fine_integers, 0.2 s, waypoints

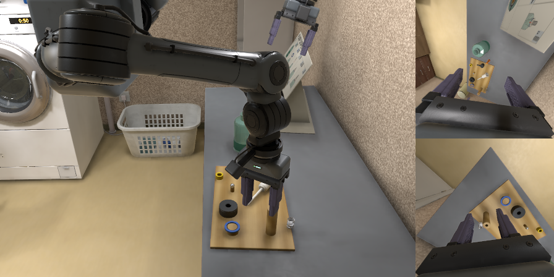R 481 -355 940, 0 0 -100, -91 41 0, 51. L 525 130 1135, -28 -25 -93, 94 12 -31, 94. Base. Camera 486 -965 1454, -16 85 -51, 98 17 -2
48062,-35491,93954,17121,-26323,-26,5137,52502,12987,113493,-19660,-23142,5795,9400,0,0,0

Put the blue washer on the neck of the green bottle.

46168,-34228,92936,21435,-22956,6,5136,49905,12618,112173,-24969,-19179,8030,9400,0,0,0
